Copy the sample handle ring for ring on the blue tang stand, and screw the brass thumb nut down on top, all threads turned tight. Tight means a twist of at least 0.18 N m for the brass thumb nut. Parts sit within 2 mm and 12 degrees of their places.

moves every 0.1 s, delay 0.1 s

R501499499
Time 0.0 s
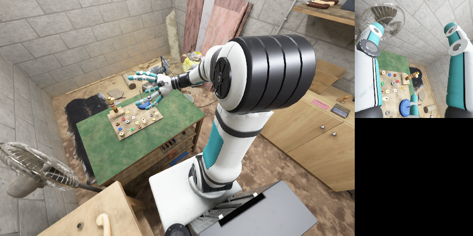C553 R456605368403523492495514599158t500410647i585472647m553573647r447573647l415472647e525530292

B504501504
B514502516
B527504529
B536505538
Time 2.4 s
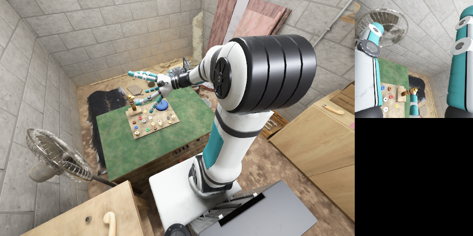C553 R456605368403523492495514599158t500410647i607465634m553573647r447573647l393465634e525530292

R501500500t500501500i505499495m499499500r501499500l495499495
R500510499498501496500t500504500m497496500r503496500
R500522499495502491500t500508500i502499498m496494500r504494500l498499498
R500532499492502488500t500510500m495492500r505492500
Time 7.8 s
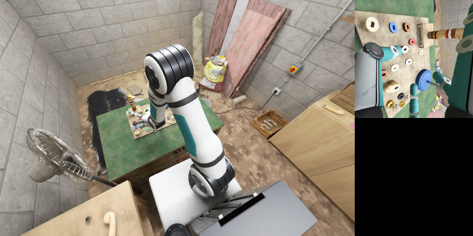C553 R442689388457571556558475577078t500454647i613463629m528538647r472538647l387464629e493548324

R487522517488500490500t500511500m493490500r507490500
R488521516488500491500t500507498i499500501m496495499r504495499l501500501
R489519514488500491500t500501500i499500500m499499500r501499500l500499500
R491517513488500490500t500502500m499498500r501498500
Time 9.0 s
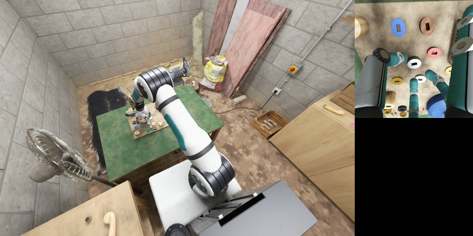C553 R431710401495600506551497586049t500467647i609465633m519526646r481526646l389464631e480574340

R500499500495500496500
R501499499
hold
hold
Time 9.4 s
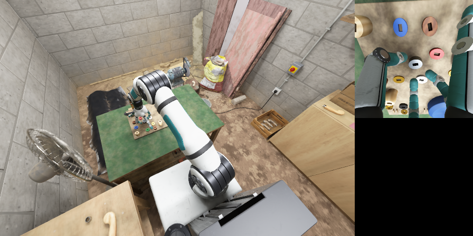C553 R431710401500600500551500586049t500467647i608465634m519526646r481526646l389464631e478578342

hold
hold
R500504501
R500508503
R500511502
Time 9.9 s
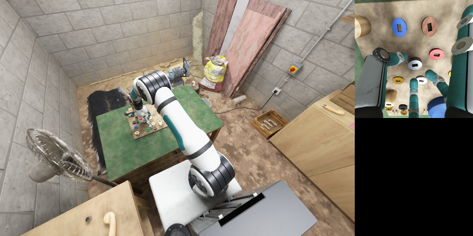C553 R431712402500600500551500586049t500467647i608465634m519526646r481526646l389464631e478579342

R501511500
R501508499
R501504500t500502500i505499495m499499500r501499500l499500498
R502502500t500506500m497496500r503496500
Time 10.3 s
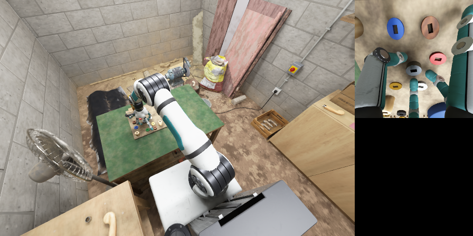C553 R431716402500600500551500586049t500467647i608465634m519526646r481526646l389464631e477582344

R502501500t500509500m495494500r505494500
Rt500510500i504498496m494492500r506492500l497499497
Rt500511500m493491500r507491500
Rt500502500m498497500r502497500
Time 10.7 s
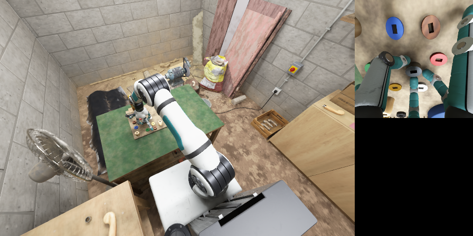C553 R431717402500600500551500586032t500477647i609465633m514520647r486520647l391465633e477583344

Rt500505498i503499498m498496498r502496498l497499498
Rt500509495i499500500m496493496r504494496l501500500
Rt500514493i496502503m493491494r507491494l504501503
Ri494502505l506502505
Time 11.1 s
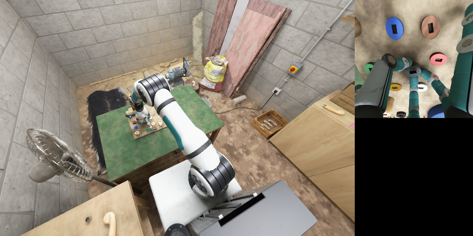C553 R431717402500600500551500586023t500481646i609464632m512516646r488516646l391465632e477583344

Rt500511494i494502505l506502505
Ri494502505l506502505
Ri494502504l506502504
Ri494502504l506502504
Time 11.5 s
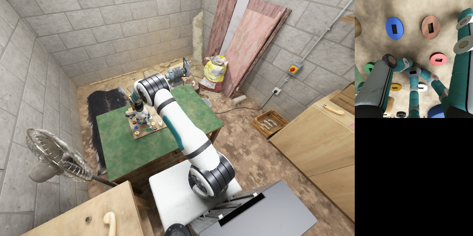C553 R431717402500600500551500586022t500482646i603467638m511516645r489516645l397467638e477583344

R500498499i494502504l506502504
Ri493502504l507502504
hold
hold
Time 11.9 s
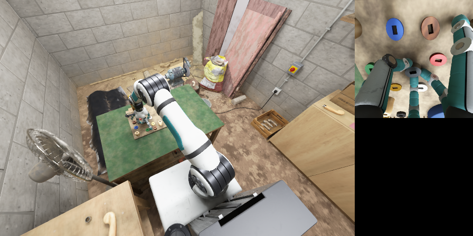C553 R431716402500600500551500586022t500482646i595469642m511516645r489516645l405469642e477583344

R502489500i496501502l503501502
R503477502500498500500
R506468505500491500500
R510465509500485500500i498501501
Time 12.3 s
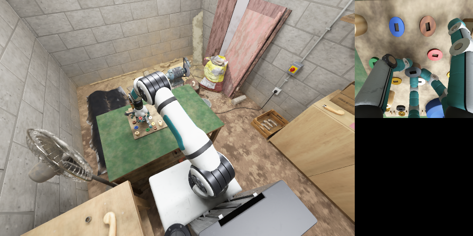C553 R431710403500600500549500587022t500482646i591470644m511516645r489516645l408470644e478580343

R511466513499482500500l499500499
R512469514499481500500
R512473514500481500500
R513475514500482500500l502500500
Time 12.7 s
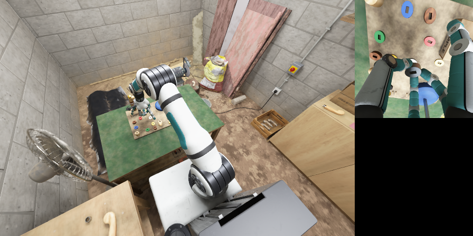C553 R436696409500600500523500597022t500482646i590471645m511516645r489516645l408470644e483573342

R513476515500482500500
R513477516500481500500l503501501
R513478515500481500500
R514479515500482500500
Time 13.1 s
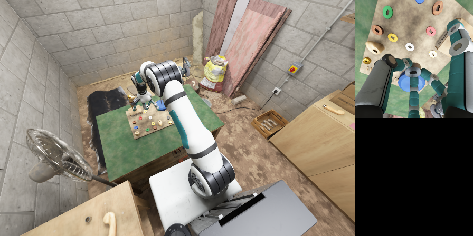C553 R441686415499600500494500600022t500482646i590471645m511516645r489516645l411471645e487569342

R514479516500482500500
R514480517500482500500
R514481517500482500500
R515481517500482500500
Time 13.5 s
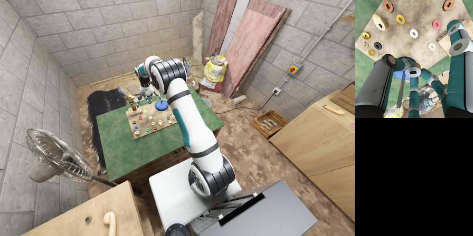C553 R447678423499600500467500594022t500482646i590471645m511516645r489516645l411471645e491568343

R516480518501482500500
R516480518501481500500
R517480519500481499500
R518481521500482499500
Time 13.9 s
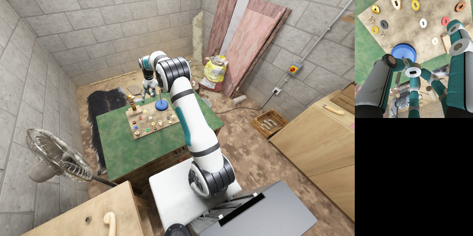C553 R453669431499600500441500581022t500482646i590471645m511516645r489516645l411471645e495568345

R519481523500482500500
R520482524500484500500
R518490521500489500500
R513497515500494500500m493493495
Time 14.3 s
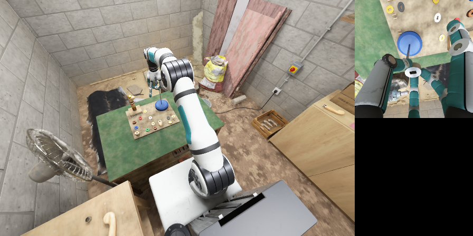C553 R461662441500600500423500564022t500482646i590471645m511516645r489516645l411471645e498571349

R507499508
R503499502
hold
hold
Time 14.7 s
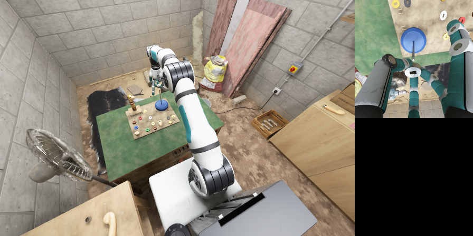C553 R463662444500600500421500561022t500482646i590471645m511517645r489516645l411471645e499574352

R501499499500497500500
R501499499500494500500
R501499499501493500500
R501499499501493500500
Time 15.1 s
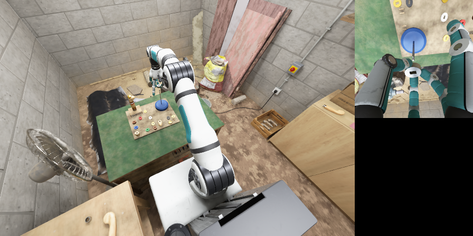C553 R463662444500600500417500556022t500482646i590471645m511517645r489516645l411471645e499575352

R501499499500493500500
R501500499500493500500
R502500499500493500500
R502499499500493500500
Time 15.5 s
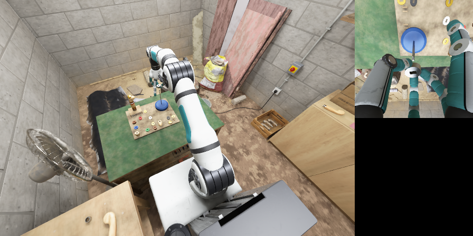C553 R463662444500600500412500547022t500482646i590471645m511517645r489516645l411471645e499574352

R501499499500493501500
R501499499500493501500
R502499499500493500500
R501499499500493500500
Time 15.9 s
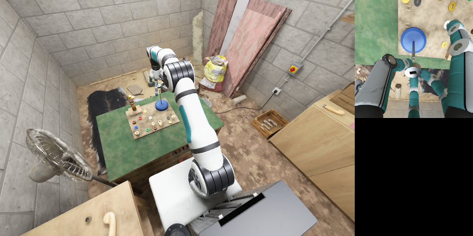C553 R463662444500600500407499537022t500482646i590471645m511517645r489516645l411471645e499574352

R501500499500493500500
R501500499500493500500
R501499499500494500500
R501499499500494500500
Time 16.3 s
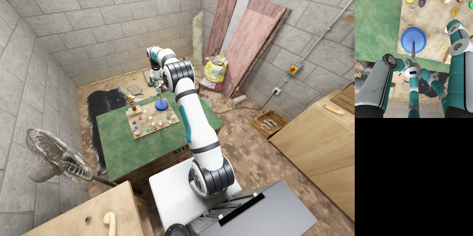C553 R463663444500600500404500527022t500482646i590471645m511517645r489516645l411471645e499574352

R502500498501493500500
R502500498501493500500
R501499499500493500500
R501499500500493500500
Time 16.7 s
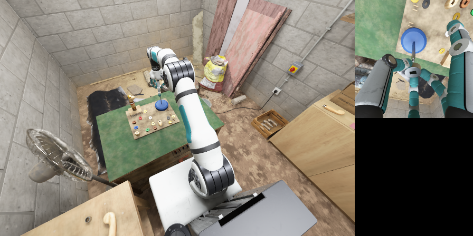C553 R464663444500600501401500517022t500482646i590471645m511517645r489516645l411471645e499573351

R501500500500493500500
R501499499500493500500
R501499498500493500500
R501499499500493500500
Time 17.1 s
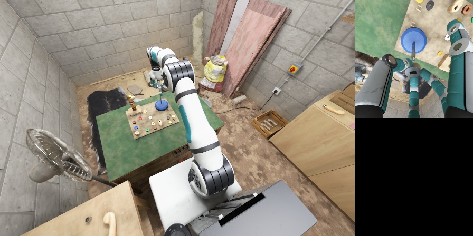C553 R464663444500600501400500506022t500482646i590471645m511517645r489516645l411471645e499574351

R502500499500493500500
R502500499500493500500
R501500499500493501500
R501499499501493501500
